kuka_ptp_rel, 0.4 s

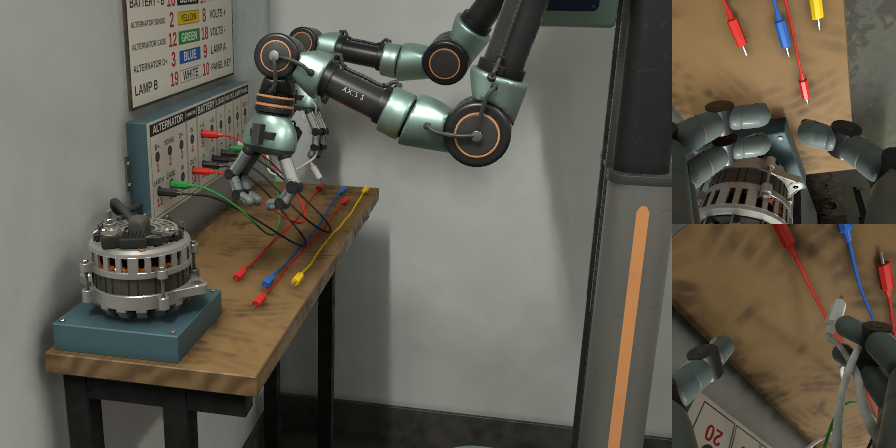R joints 28 11 70 16 -97 -156, 574 -306 111, 5 9 -99, -89 45 0, 75, tips 0 -47 146, 12 45 147, -12 45 146. L joints 9 2 104 -7 -107 -21, 479 280 141, 10 15 -98, -95 32 -5, 17, tips 0 18 130, 12 -17 130, -12 -17 130. Torso joints 819. Base. Camera 101 1460 501, 20 -93 -30, -98 -22 1

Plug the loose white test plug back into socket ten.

R: PTP_REL {A1 -2.15, A2 0.98, A3 7.94, A4 3.46, A5 -3.46, A6 5.41}
R: GRIP(75.4)
L: PTP_REL {A1 -0.05, A2 0.01, A3 0.09, A4 0.01, A5 -0.02, A6 0.00}
L: GRIP(17.3)
